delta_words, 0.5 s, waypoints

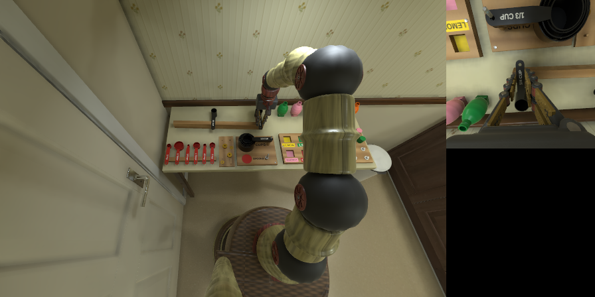R 204 802 584, 0 100 -1, -100 1 2, 19. Camera 866, 0 89 46, 100 0 0

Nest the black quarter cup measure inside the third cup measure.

R left 1 up 42 tipaway 0 close 9
